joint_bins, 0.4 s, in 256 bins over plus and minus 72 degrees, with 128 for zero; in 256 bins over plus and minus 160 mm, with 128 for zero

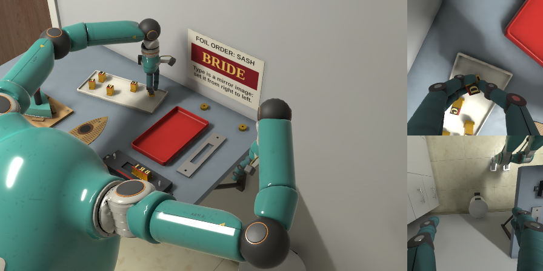R joints 101 113 -60 119 116 -100 -55, 351 -396 220, 0 0 -100, 0 100 0, 126, tips 0 -75 146, 12 74 147, -12 74 147. L joints 106 50 -83 61 -81 84 -115, 632 218 49, -1 -1 -100, -84 -54 1, 7, tips 0 12 144, 12 -6 143, -12 -17 146. Torso joints 431. Base. Camera -447 -784 1207, 59 42 -68, 60 -80 3

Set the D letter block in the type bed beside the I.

128 128 128 128 128 128 128 255 128 128 128 128 128 128 128 128 128 131 129 129 128 129 131 128 0 128 128 128 128 128 128 128 128 128 128 128 128 128
